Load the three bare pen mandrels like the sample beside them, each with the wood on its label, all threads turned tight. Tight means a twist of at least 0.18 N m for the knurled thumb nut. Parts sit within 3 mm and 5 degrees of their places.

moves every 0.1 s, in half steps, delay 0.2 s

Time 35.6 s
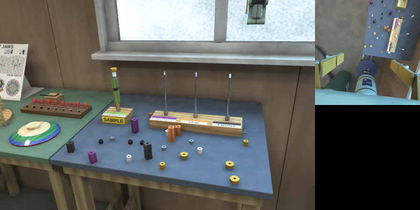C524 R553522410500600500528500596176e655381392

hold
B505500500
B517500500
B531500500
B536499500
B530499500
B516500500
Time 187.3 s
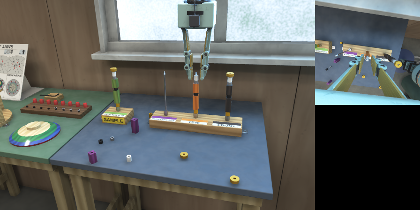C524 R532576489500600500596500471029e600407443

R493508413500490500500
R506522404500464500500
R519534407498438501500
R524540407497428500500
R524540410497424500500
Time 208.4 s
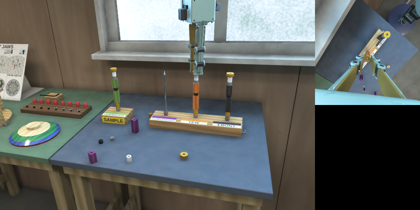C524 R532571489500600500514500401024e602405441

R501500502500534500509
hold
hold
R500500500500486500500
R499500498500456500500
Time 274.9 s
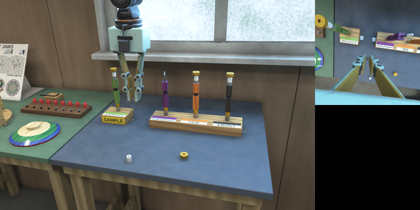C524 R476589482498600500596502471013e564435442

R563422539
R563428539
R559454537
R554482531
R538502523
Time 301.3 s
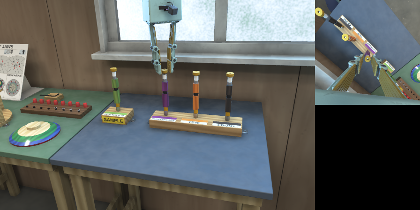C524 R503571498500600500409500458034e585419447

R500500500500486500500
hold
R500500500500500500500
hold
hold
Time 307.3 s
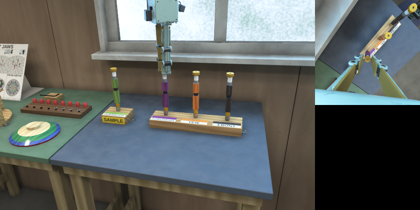C524 R503572498500600500534500406033e585419447

R500500500500420500500
R500500500500422500500
R500500500500422500500
R500500500500420500500
R500500500500420500500
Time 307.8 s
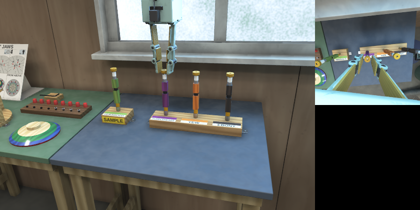C524 R503572498500600500590500456033e585419447

R500500500500422500500
R500500500500422500500
R500500500500420500500
R500498500500420500500
R500498500500422500500
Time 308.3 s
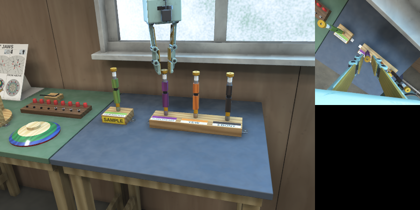C524 R503572498500600500595500532033e585419447

R500500500500422500500
R500502500500420500500
R500500500500420500500
R500500500500422500500
R500500500500422500500
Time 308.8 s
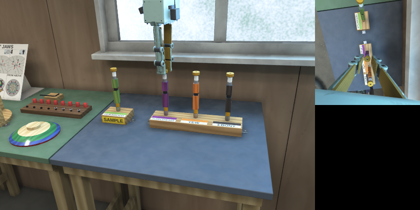C524 R503572498500600500545500589033e585419447

R498500501500420500500
R500500500500420500500
R500500500500422500500
R500500500500422500500
R500500500500422500500
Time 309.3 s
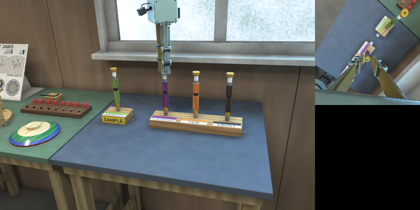C524 R503572498500600500470500595034e585419447

R500500500500420500500
R500500500500420500500
R500500500500422500500
R500500500500422500500
R500500500500420500500
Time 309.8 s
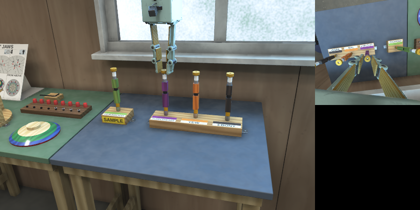C524 R503572498500600500412500547033e585419447

R500500500500420500500
R500500500500422500500
R500500500500422500500
R500500500500424500500
R500500500500442500500
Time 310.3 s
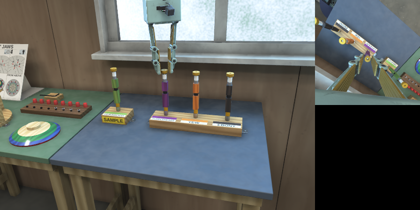C524 R503572498500600500404500472033e585419447

R500500500500466500486
R500500500500486500500
hold
hold
hold
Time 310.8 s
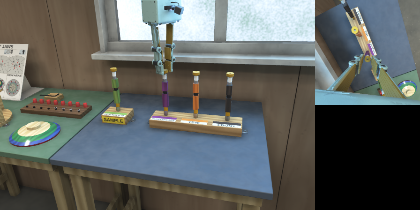C524 R503572498500600500426500432028e585419447

hold
R501500502500500500493
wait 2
R501500502500534500504
R501500502500568500500
R501500502500578500500
R501500502500578500500
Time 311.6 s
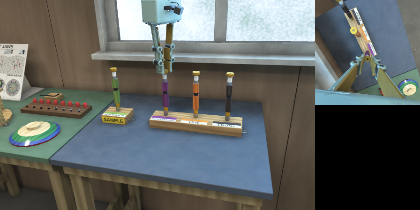C524 R503572498500600500419500441024e585419447

R501500502500580500500
R501500502500580500500
R501500502500580500500
R501500502500578500500
R501500502500578500500
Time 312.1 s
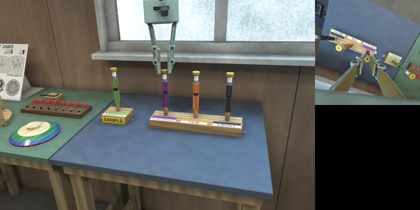C524 R503572498500600500401500512024e585419447

R501500502500580500500
R501500502500580500500
R501500502500578500500
R501500502500578500500
R501500502500580500500
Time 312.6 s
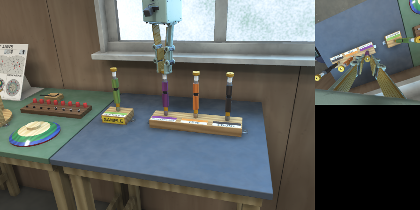C524 R503572498500600500436500577024e585419447

R501500502500580500500
R501500502500578500500
R501500502500578500500
R501500502500580500500
R501500502500580500500
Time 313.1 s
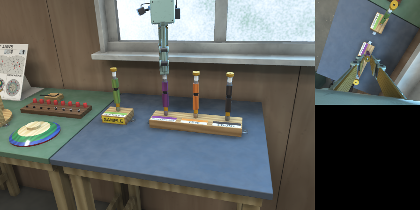C524 R503572498500600500507500600024e585419447

R501500502500580500500
R501500502499578498500
R501500502499578498500
R501500502500578500500
R501500502501580502500
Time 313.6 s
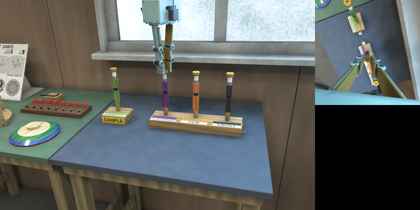C524 R503572498500600500574500568024e585419447

R501500502500580500500
R501500502499580498500
R501500502500578500500
R501500502502580499500
R501500502502580499500
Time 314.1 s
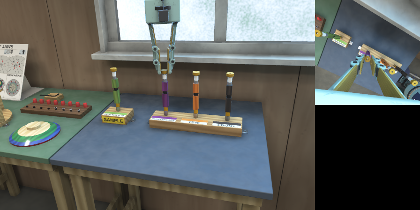C524 R503572498500600499600500498024e585419447

R501500502500578500500
R501500502500578500500
R501500502500580500500
R501500502500580500500
R501500502500578500500
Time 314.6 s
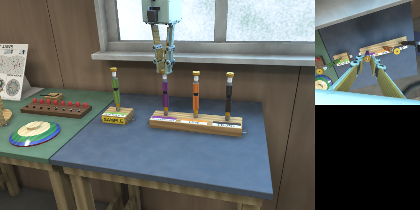C524 R503572498500600500571500430024e585419447

R501500502500578500500
R501500502500580500500
R501500502500580500500
R501500502500566500510
R501500502500536500509
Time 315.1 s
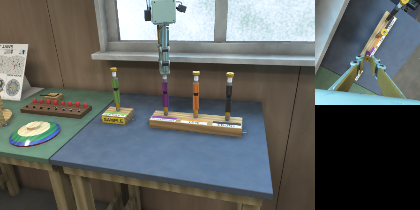C524 R503572498500600500503500400024e585419447

hold
hold
R500500500500486500500
R499500498500456500500
R499500498500430500500
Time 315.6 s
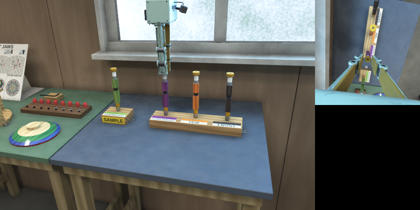C524 R503572498500600500473500404034e585419447

R500500500500420500500
R501500502500420500500
R500500500500420500500
R500500500500420500500
R500500500500422500500
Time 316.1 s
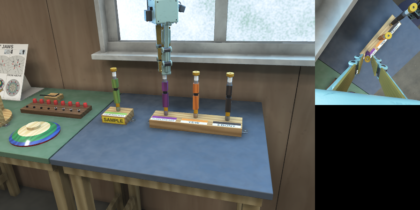C524 R503572498500600500534500406034e585419447

R500500500500422500500
R500500500500420500500
R500500500500420500500
R500500500500422500500
R500498500500422500500
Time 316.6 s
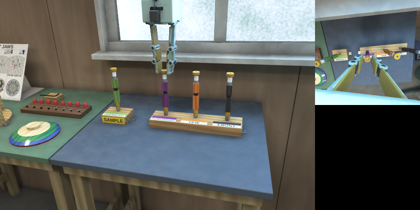C524 R503572498500600500590500457034e585419447

R500498500500420500500
R500500500500420500500
R498502501500422500500
R500500500500422500500
R500500500500420500500
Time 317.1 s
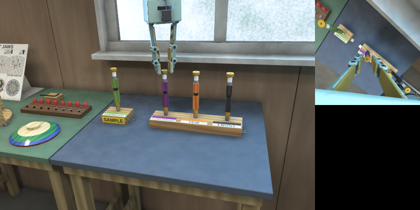C524 R503572498500600500595500532034e585419447

R500500500500420500500
R500500500500422500500
R500500500500422500500
R500500500500420500500
R500500500500420500500
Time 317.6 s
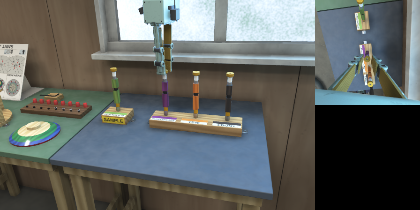C524 R503572498500600500545500589034e585419447

R500500500500422500500
R500500500500422500500
R500500500500420500500
R500500500500420500500
R500500500500422500500
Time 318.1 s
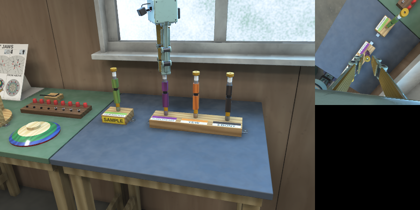C524 R503572498500600500470500595034e585419447

R500500500500422500500
R500500500500420500500
R500500500500420500500
R500500500500422500500
R500500500500422500500
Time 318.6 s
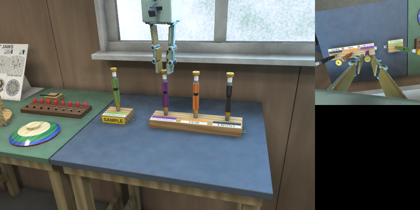C524 R503572498500600500412500547034e585419447

R500500500500420500500
R500500500500422500500
R500500500500422500500
R500500500500424500500
R500500500498442501500
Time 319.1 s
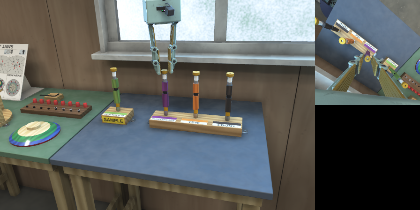C524 R503572498500600500404500472034e585419447

R500500500498466501486
R501500502500486500500
R500500500
hold
hold
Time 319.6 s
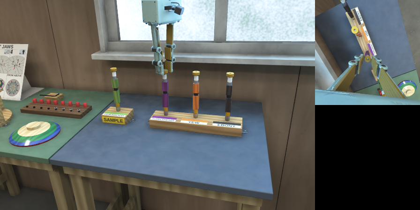C524 R503572498500600500426500432033e585419447

hold
R501500502500500500492
hold
hold
R500500500500534500504
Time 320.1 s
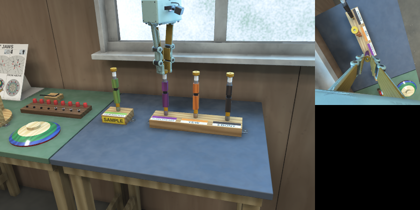C524 R503572498500600500426500433024e585419447

R501500502500568500500
R501500502500578500500
R501500502500578500500
R501500502500578500500
R501500502500578500500
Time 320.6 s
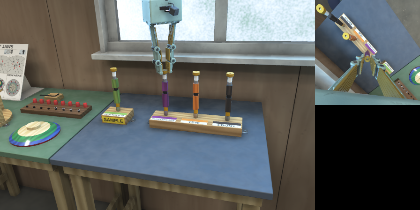C524 R503572498500600500405500468025e585419447

R501500502500578500500
R501500502500578500500
R501500502500578500500
R501500502500578500500
R501500502500578500500
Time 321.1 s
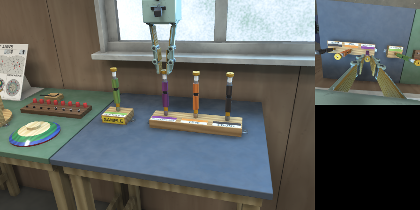C524 R503572498499600500409500541025e585419447

R501500502499578498500
R501500502499580498500
R501500502502578499500
R501500502502578499500
R501500502500578500500
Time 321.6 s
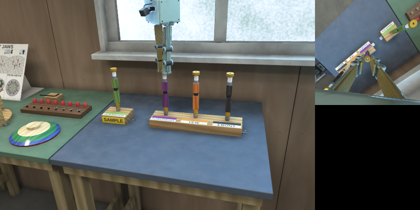C524 R503572498500600500463500593025e585419447

R501500502500578500500
R501500502500578500500
R501500502500578500500
R501500502500578500500
R501500502500578500500
